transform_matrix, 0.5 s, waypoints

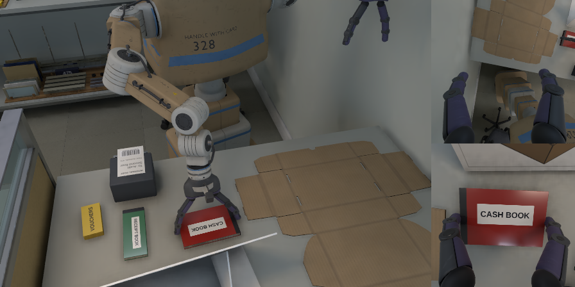R 581 -286 11, 33 -6 -94, -19 -98 -1, 126, tips 0 -83 141, 0 82 142. L 452 270 350, 26 -17 -95, 0 -98 18, 126, tips 0 75 146, 0 -74 147. Base. Camera 1122 -513 832, -67 32 -67, 45 90 -2
right matrix: 0.924 -0.185 0.335 0.581 -0.177 -0.983 -0.056 -0.286 0.339 -0.008 -0.941 0.011; gripper: 0.126; thumb: 0.000 -0.083 0.141; index: 0.000 0.082 0.142
left matrix: 0.966 -0.001 0.259 0.452 0.044 -0.985 -0.170 0.270 0.255 0.175 -0.951 0.350; gripper: 0.126; thumb: 0.000 0.075 0.146; index: 0.000 -0.074 0.147
base: 0.000 0.000 0.000

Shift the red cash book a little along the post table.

right matrix: 0.924 -0.185 0.334 0.581 -0.176 -0.983 -0.056 -0.289 0.339 -0.007 -0.941 0.044; thumb: 0.000 -0.066 0.148; index: 0.000 0.057 0.150
left matrix: 0.966 -0.001 0.259 0.453 0.044 -0.985 -0.169 0.270 0.255 0.174 -0.951 0.349
